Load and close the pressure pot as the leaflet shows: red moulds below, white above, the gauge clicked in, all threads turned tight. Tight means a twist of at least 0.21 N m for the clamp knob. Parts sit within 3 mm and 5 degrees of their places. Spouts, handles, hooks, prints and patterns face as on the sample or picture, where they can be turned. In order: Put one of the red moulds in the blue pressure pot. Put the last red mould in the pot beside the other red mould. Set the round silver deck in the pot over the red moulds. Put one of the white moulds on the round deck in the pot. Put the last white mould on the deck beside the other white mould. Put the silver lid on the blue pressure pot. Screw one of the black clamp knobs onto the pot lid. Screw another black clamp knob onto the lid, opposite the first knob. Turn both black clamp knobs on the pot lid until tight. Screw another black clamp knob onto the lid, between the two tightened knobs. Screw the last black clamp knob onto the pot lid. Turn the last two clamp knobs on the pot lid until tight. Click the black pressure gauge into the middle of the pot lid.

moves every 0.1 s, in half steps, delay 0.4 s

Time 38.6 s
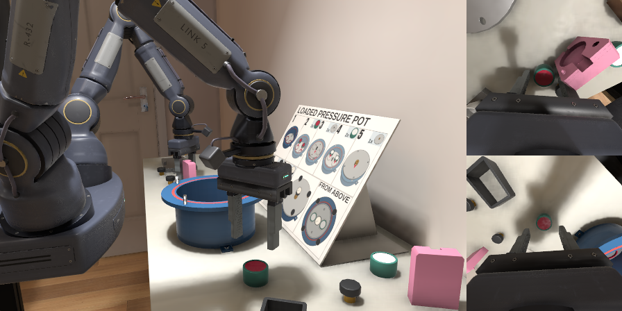C512 R507563381500600500421500562059e450452369 L459577529500600500452500412059e419451534

hold
hold
hold
hold
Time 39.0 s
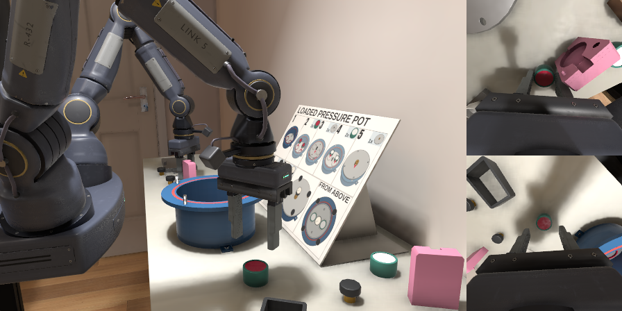C512 R507563381500600500421500562059e450452369 L460577529500600500452500412041e419452534

L497488504500500500490
L495474505500502500500
L494452507500508500500
L497432505500514500500
L502414492500516500500
L508406471500516500500
L516422442500516500500
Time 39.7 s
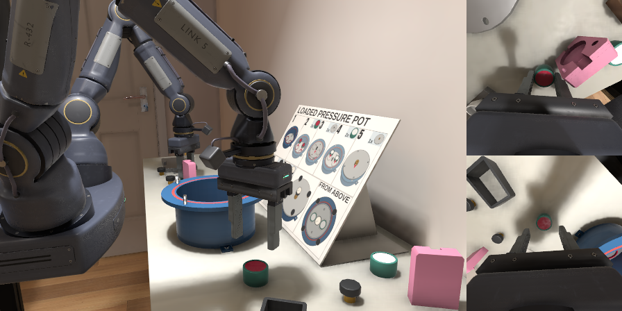C512 R507563381500600500421500562059e450452369 L459575530500600500452500412041e416451534

L523444417500516500500
L529466402500516500500
L530480394498516500500
L530488394498516500500
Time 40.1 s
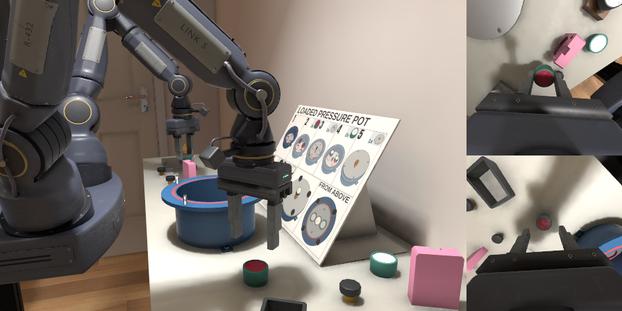C512 R507563381500600500421500562059e450452369 L460559528500600500443500418041e403445530

L533490392498518500500
L530490396500516500500
L530490394500516500500
L530490394500516500500
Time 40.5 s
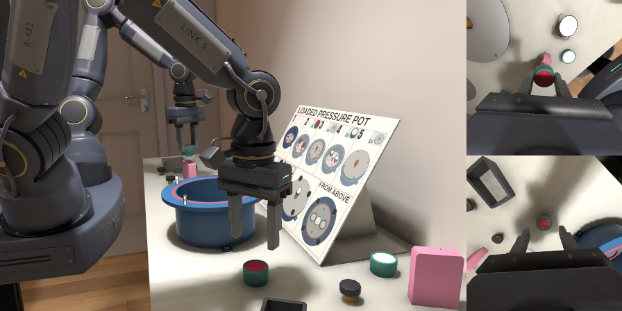C512 R507563381500600500421500562059e450452369 L466550509500600500434500425041e405445527

L530490394498516500500
L530490396498516500500
L532490394498516498500
L530492396500516498500
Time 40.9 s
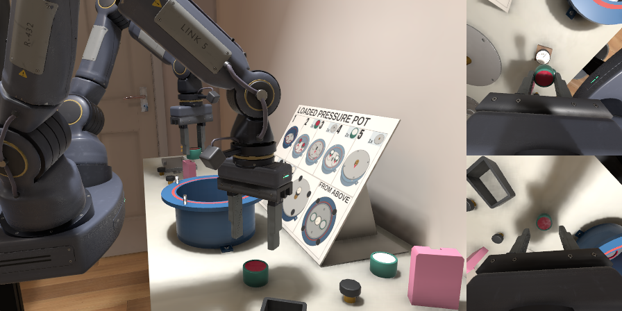C512 R507563381500600500421500562059e450452369 L472548487500600500425500433041e418446522

L530494396500516500500e560528445
L527502410500516500500
L521510427498516500500
L512514453498518498500
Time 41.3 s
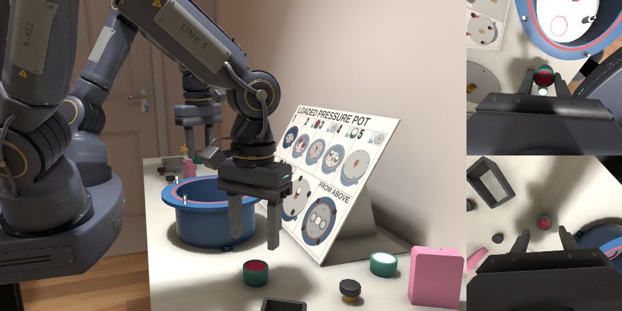C512 R507563381500600500421500562059e450452369 L479546464500600500418500442041e431449513

L504516478498516498500
L501512494500510500500
hold
hold
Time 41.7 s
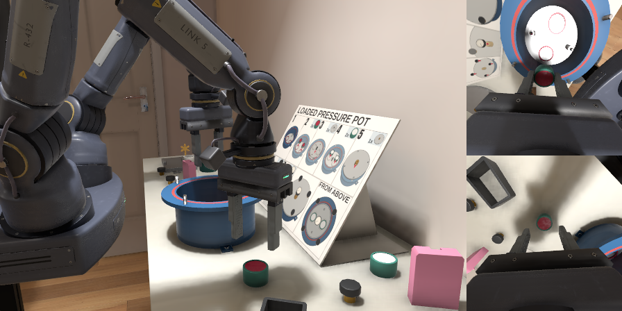C512 R507563381500600500421500562059e450452369 L485547445500600500412500452041e442455501

hold
hold
hold
hold
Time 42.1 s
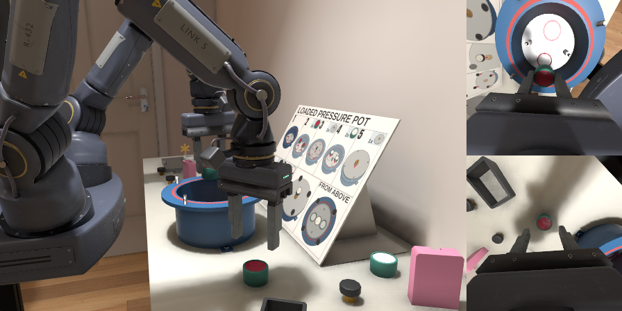C512 R507563381500600500421500562059e450452369 L486549442500600500409500459041e445457499

L497498504
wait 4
L496498501
hold
hold
hold
R498506502500496500500 L498508502
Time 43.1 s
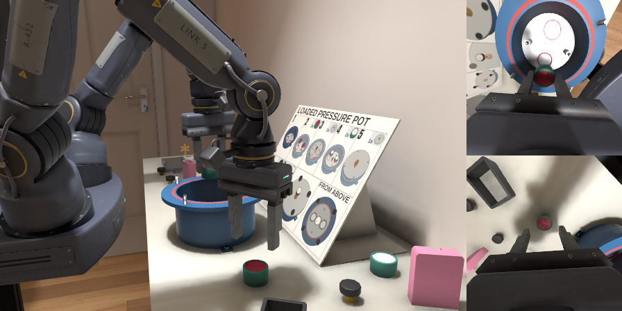C512 R507563381500600500421500562059e450452369 L486549442500600500409500459041e444456499

R498516502500490498500 L498518502498500500500
R498532502500486498500 L498538502
R498544502498486500500 L497554504
R498548502 L498568502
R498542502500496500500 L496576501
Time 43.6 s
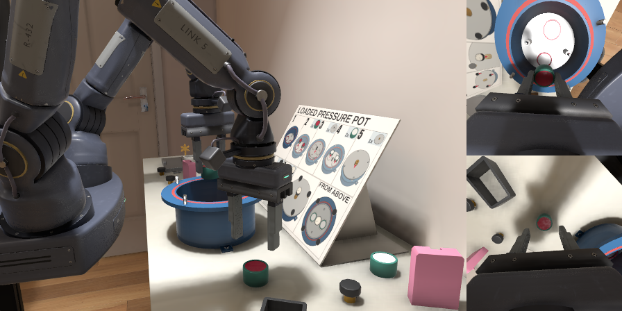C512 R507564381500600500421500561059e450452369 L486550442500600500409500459041e445456499

R498530500 L496568501
R498516500 L496552501
R500506502 L498536502
L498522502
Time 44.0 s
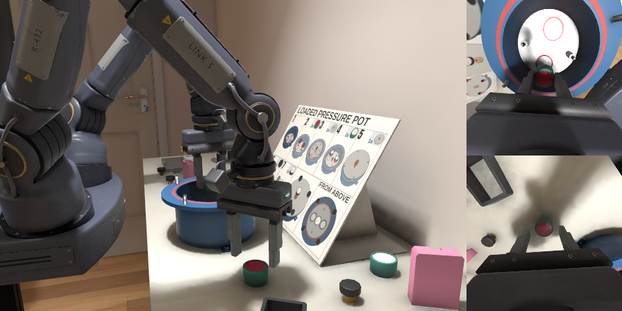C512 R507572381500600500416500554059e455456369 L486561442500600500409500459041e448460497

L500514502
R498498502 L500510502
hold
L498502500
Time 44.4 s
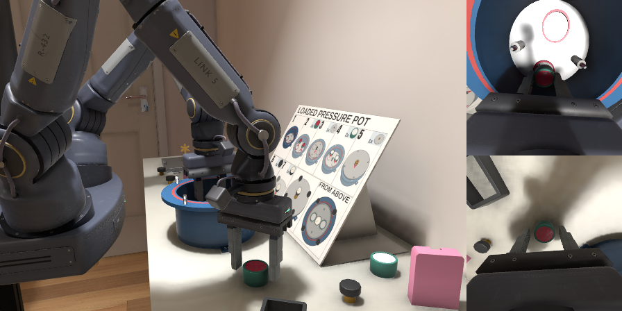C512 R507577381500600500416500554059e458458369 L485573442500600500409500459041e453464494

hold
hold
R498498502500500500473 L498502502500500500512
hold
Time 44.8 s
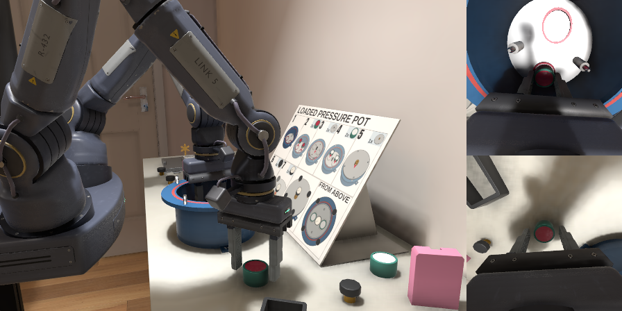C512 R507577381500600500416500554059e459458369 L485575442500600500409500459041e454465494

hold
hold
hold
hold
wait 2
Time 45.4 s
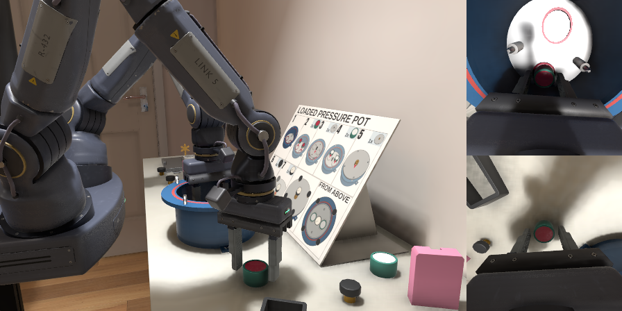C512 R507577381500600500416500554050e459458369 L485575442500600500409500459053e454466493

R498498500500500500490
R498496500
R498486502 L498488502
R500474502500496498500 L498474502
R500450502500486498500 L498450502
R497430504500480500500 L498430502500500500482
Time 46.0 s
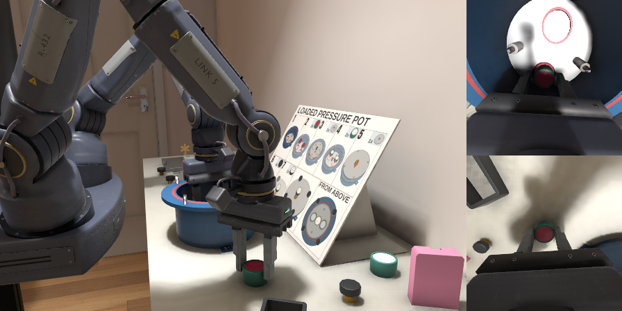C512 R507577381500600500416500554040e458458369 L485575442500600500409500459053e454466493

R494408511498476500500 L498408508
R489398522498474500500 L499400522500498500500
R481402543500474500500 L500414551500496500500
R472418564500474502500 L502438580500494500500
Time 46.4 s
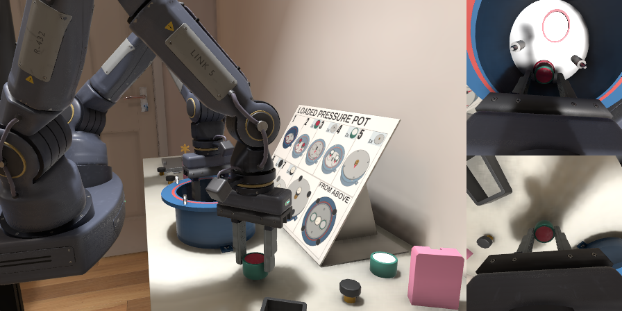C512 R507572381500600500413500550040e455455368 L485570443500600500409500459053e452463495

R465446583500474502500 L504470601500494500500
R459466598500474500500 L505490613500494500500
R458486604500474500500 L503504615
R459498600500474500500 L504510611500496500500
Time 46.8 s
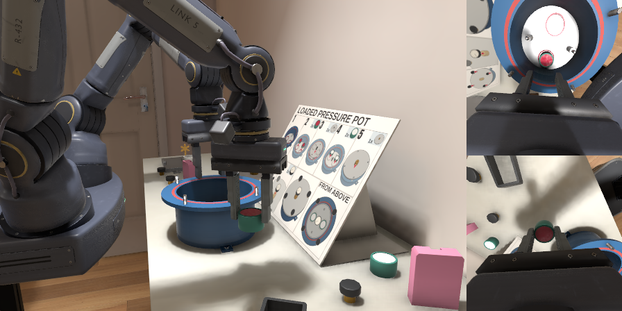C512 R505552385501600500406501534040e443449369 L486551447501600500409500458039e443455502

R461510590502474500500 L504512611502494500500
R469516573502474500500 L504510611502494500500
R480518547500474500500 L505510613500494500500
R489518522500476500500 L503512613500494500500
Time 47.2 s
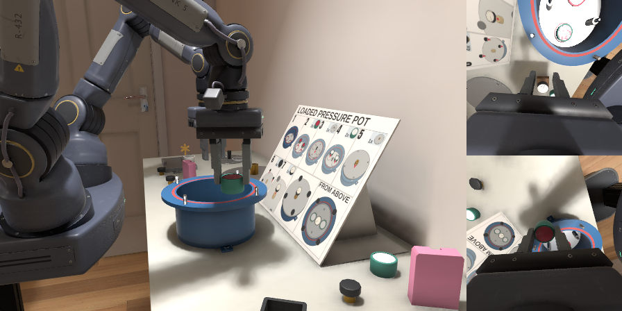C512 R498544404500600499401501515040e438446372 L487548469500600499411500455035e435452515

R494512507 L503512613500494500500
R498504502502494500500 L504510611e483510541
L506510609502496498500
R500498500500500500500 L506510611502494498500
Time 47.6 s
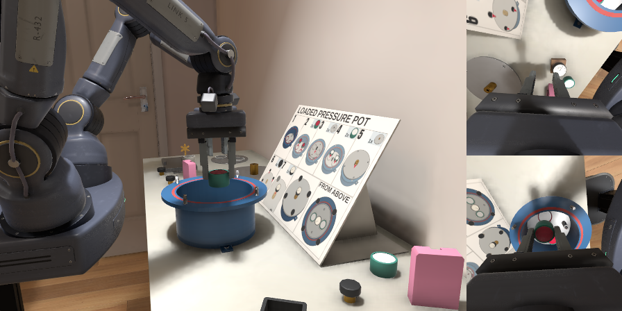C512 R492547420500600500400500496040e443446375 L488550492500600499413500451035e428452525

L504510609500494500500
L504510609500494500500
L504512611500494500500
L503510613502494500500
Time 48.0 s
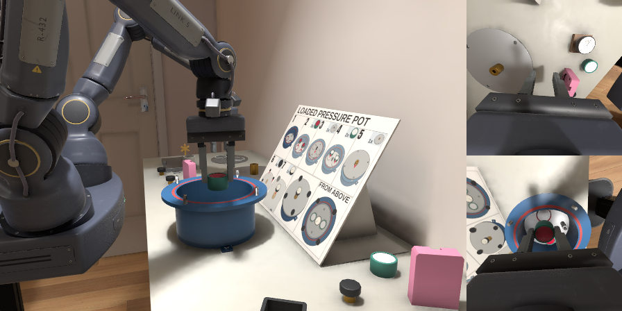C512 R491549421500600500401500489040e444447375 L489553516500600499414500448035e424453533

L503510613502494500500
L504510609
L506510609500496498500
L504510607500494498500
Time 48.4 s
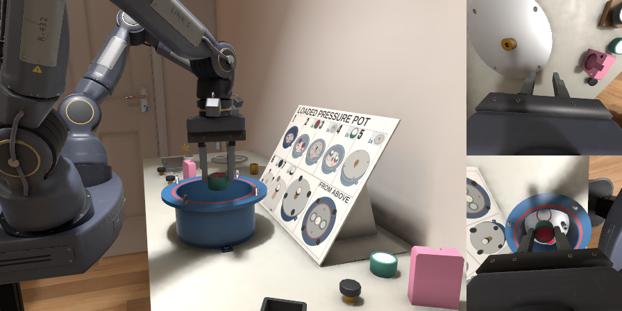C512 R491549421500600500401500490040e444447376 L490556539500600499417500445035e423457539

L504510611500494500500
L504510611500494500500
L506510611502494500500
L505510605502494498500
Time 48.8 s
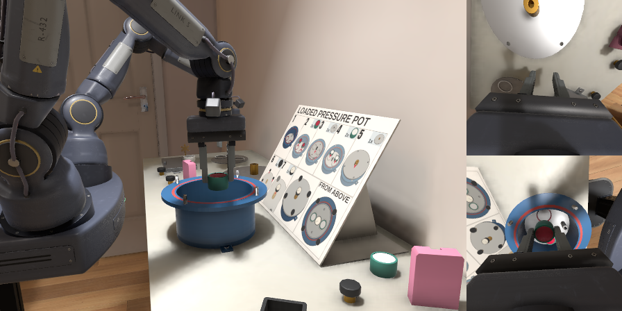C512 R491549421500600500401500490040e444447376 L492558563500600499419500442035e424462546

L503508595
L502508578500496500500
L502504558500494500500
L501502533502494500500
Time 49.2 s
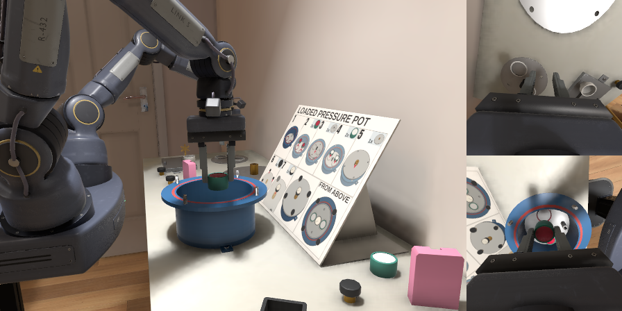C512 R491549421500600500401500490040e444447376 L493560586500600499421499438035e428472554

L499498514502496498500
hold
hold
hold
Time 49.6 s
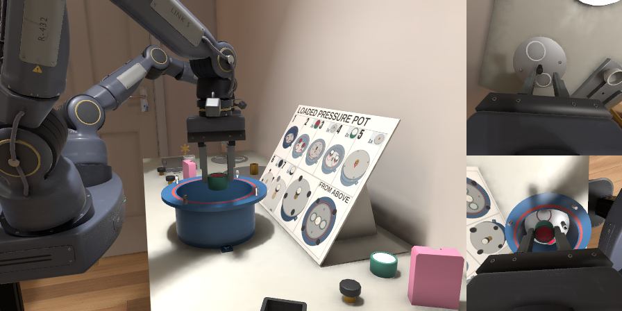C512 R491549421500600500401500490040e444447376 L494563603500600499424499436035e432483559

hold
hold
hold
R498500498 L499496496
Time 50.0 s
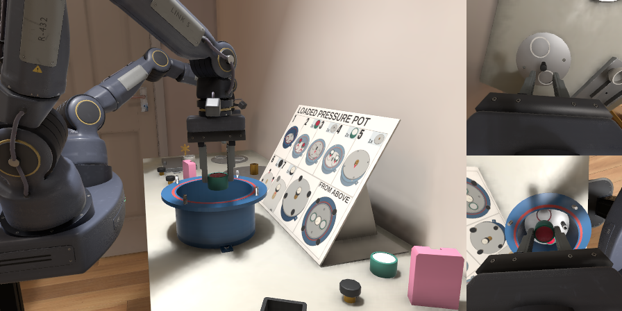C512 R491549421500600500401500490040e444447376 L494563605500600500425500434035e433485559

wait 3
R498498498
hold
hold
R498508498 L500506498500494500500
R498518498 L500516498500490500500
R498538498 L502532498500488500500
R498554498 L502544500500488500500
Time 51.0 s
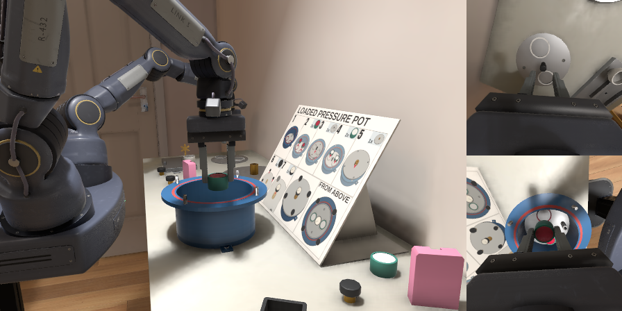C512 R491549421500600500401500490040e444447375 L494562605500600500425500434035e433484559

R499570496 L500548500500490500500
R498578498 L498542500
R498566498 L498528498
R498554500 L498518498
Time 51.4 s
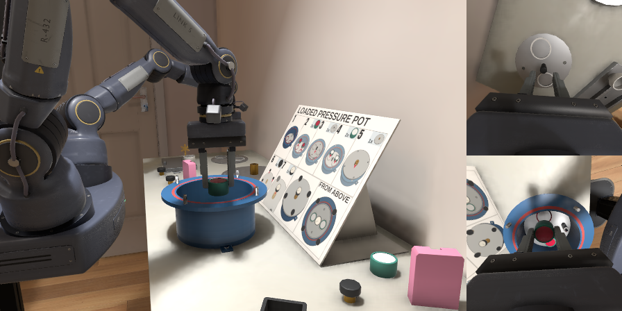C512 R491553421500600500401500490040e447448376 L494566605500600500429500430035e433486560

R498536498
R498522498
R498514498
R498512498
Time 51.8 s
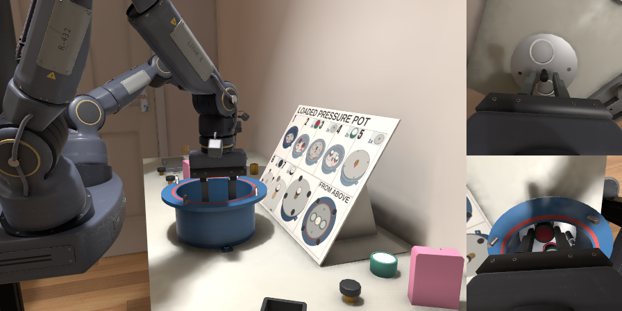C512 R491568420500600500401500490040e456452379 L494575605500600499432500427035e435490561

hold
hold
R498502500500500500512 L498498500500500500474
hold
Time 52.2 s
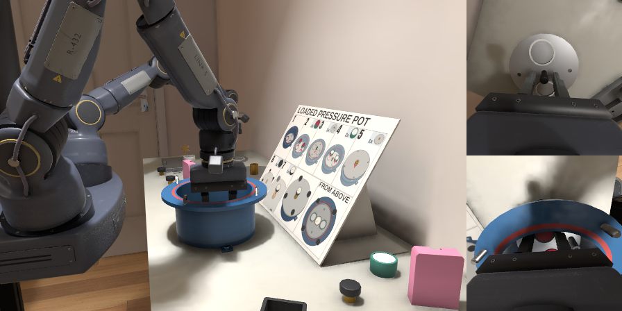C512 R491574420500600500401500490040e461455381 L494576605500600500432500427035e435490561

L498498498
hold
hold
hold
hold
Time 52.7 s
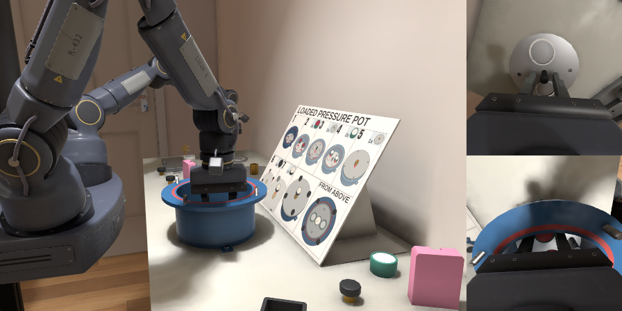C512 R491575420500600500401500490040e461455382 L494576605500600499432500427035e435491561

hold
hold
hold
R500488498500500498504 L498486498
